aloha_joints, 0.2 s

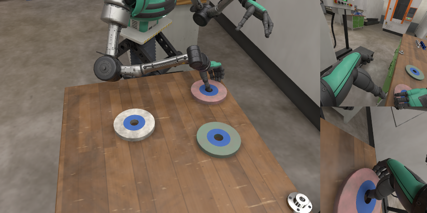R joints 13 39 -17 118 70 -73 -74, 425 -131 17, 36 9 -93, -14 99 4, 53, tips 15 11 124, 21 80 125, 4 78 125, -12 74 122, -28 75 109. L joints 27 21 -15 125 42 -73 52, 501 39 212, 7 -75 -66, -100 -1 -9, 96, tips 15 12 123, 21 -106 124, 4 -106 125, -13 -107 122, -28 -104 102. Torso joints 237. Camera 698 -986 678, -39 63 -67, 85 53 0
[0.477, 0.363, -0.254, 2.188, 0.739, -1.282, 0.906, 1.00, 0.015, 0.012, 0.123, 0.021, -0.106, 0.124, 0.004, -0.106, 0.125, -0.013, -0.107, 0.122, -0.028, -0.104, 0.102, 0.228, 0.684, -0.292, 2.063, 1.224, -1.275, -1.287, 0.56, 0.015, 0.011, 0.124, 0.021, 0.080, 0.125, 0.004, 0.078, 0.125, -0.012, 0.074, 0.122, -0.028, 0.075, 0.109, 0.237]

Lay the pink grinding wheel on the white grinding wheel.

[0.476, 0.364, -0.252, 2.188, 0.741, -1.281, 0.906, 1.00, 0.015, 0.012, 0.123, 0.021, -0.106, 0.124, 0.004, -0.106, 0.125, -0.013, -0.107, 0.122, -0.028, -0.104, 0.102, 0.229, 0.684, -0.293, 2.062, 1.224, -1.275, -1.286, 0.37, 0.018, 0.050, 0.115, 0.020, 0.061, 0.121, 0.004, 0.069, 0.122, -0.012, 0.074, 0.122, -0.028, 0.076, 0.109, 0.237]
